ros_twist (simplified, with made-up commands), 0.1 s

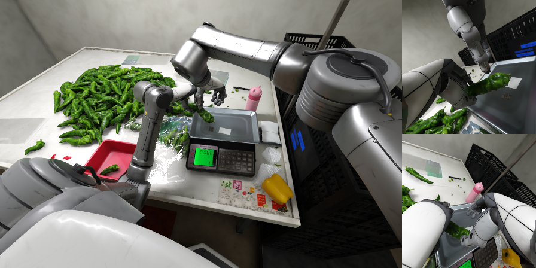R 595 282 230, 0 12 -99, 91 -40 -5, 56, tips 13 15 134, 25 87 135, 6 87 135, -11 87 131. L 610 341 178, 37 -25 -90, -87 25 -43, 26, tips 15 -29 134, 25 -70 136, 6 -71 135, -11 -67 131. Camera 124 42 639, 58 33 -75, 50 -87 0

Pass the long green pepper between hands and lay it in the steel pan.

right_twist: {linear: {x: 0.000, y: -0.001, z: 0.000}, angular: {x: 0.00, y: 0.00, z: 0.00}}
right_gripper: {position: 0.056}
right_thumb: {thumb_x: 0.000, thumb_y: 0.000, thumb_z: 0.000}
right_index: {index_x: 0.000, index_y: 0.000, index_z: 0.000}
right_middle: {middle_x: 0.000, middle_y: 0.000, middle_z: 0.000}
right_ring: {ring_x: 0.000, ring_y: 0.000, ring_z: 0.000}
left_twist: {linear: {x: 0.000, y: -0.001, z: 0.000}, angular: {x: 0.00, y: 0.00, z: 0.00}}
left_gripper: {position: 0.011}
left_thumb: {thumb_x: 0.000, thumb_y: 0.000, thumb_z: 0.000}
left_index: {index_x: 0.000, index_y: 0.000, index_z: 0.000}
left_middle: {middle_x: 0.000, middle_y: 0.000, middle_z: 0.000}
left_ring: {ring_x: 0.000, ring_y: 0.000, ring_z: 0.000}
